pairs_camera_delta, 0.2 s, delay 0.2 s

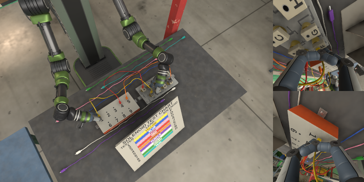R -242 163 1099, 43 16 89, -86 -24 45, 0, tips 0 -13 145, 12 -21 98, -12 9 141. L 108 0 1165, -32 62 72, 11 78 -62, 0, tips 0 19 146, 12 22 98, -12 -18 146. Base. Camera 1979, 1 -38 -93

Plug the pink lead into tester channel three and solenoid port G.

R: position x=+1 y=+1 z=+3 rotation rx=+0.1 ry=-0.1 rz=+0.0 grip=+4 thumb thumb_x=+0 thumb_y=-8 thumb_z=+0 index index_x=+0 index_y=+0 index_z=+1 middle middle_x=+0 middle_y=+11 middle_z=+3 | L: position x=+0 y=+0 z=+0 grip=+1 thumb thumb_x=+0 thumb_y=+1 thumb_z=+0 index index_x=+0 index_y=+0 index_z=-1 middle middle_x=+0 middle_y=+0 middle_z=+0 | base forward=+0 left=+0 turn_left=+0.0
